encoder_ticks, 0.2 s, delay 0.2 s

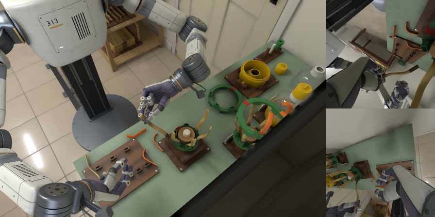R joints 69 29 -50 64 98 -95 83, 612 -98 189, -46 85 -27, 39 -8 -92, 17, tips 15 31 124, 24 63 125, 6 63 126, -10 40 66, -22 39 60. L joints 51 41 -46 101 -64 67 14, 528 35 201, 45 -88 -12, 79 33 52, 0, tips 15 -41 123, 24 -53 125, 6 -53 124, -10 -43 56, -22 -42 51. Torso joints 636. Base. Camera 836 -132 812, -43 32 -85, 60 80 0
2833,2374,1483,2780,3167,966,2990,17,15,31,124,24,63,125,6,63,126,-10,40,66,-22,39,60,2631,2514,1528,3201,1316,2814,2205,0,15,-41,123,24,-53,125,6,-53,124,-10,-43,56,-22,-42,51,636,0,0,2048

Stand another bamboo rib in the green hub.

2833,2374,1483,2780,3168,966,2990,17,15,31,124,24,63,125,6,63,126,-10,40,66,-21,39,59,2573,2530,1599,3145,1465,2812,2227,0,25,-91,84,16,-23,108,3,-28,107,-11,-43,55,-21,-41,51,636,0,0,2048
